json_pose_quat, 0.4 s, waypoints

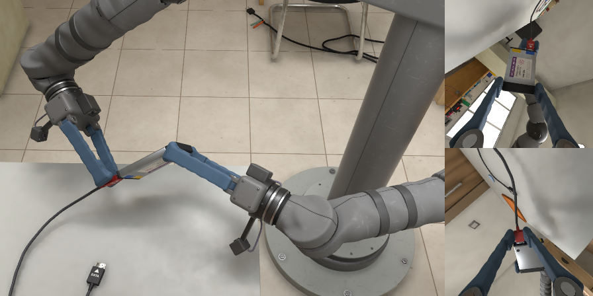R 607 -381 92, 44 85 -30, -58 1 -82, 20. L 522 -272 131, -4 -100 1, 58 -1 81, 74. Camera 904 21 800, -52 -29 -80, -50 86 1
{"right": {"position": [0.607, -0.381, 0.092], "rotation": [0.592, -0.703, 0.392, 0.020], "gripper": 0.020}, "left": {"position": [0.522, -0.272, 0.131], "rotation": [0.674, 0.673, 0.202, -0.229], "gripper": 0.074}}

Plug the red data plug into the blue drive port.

{"right": {"position": [0.599, -0.372, 0.098], "rotation": [0.593, -0.704, 0.390, 0.022], "gripper": 0.000}, "left": {"position": [0.524, -0.273, 0.130], "rotation": [0.674, 0.673, 0.203, -0.227], "gripper": 0.064}}
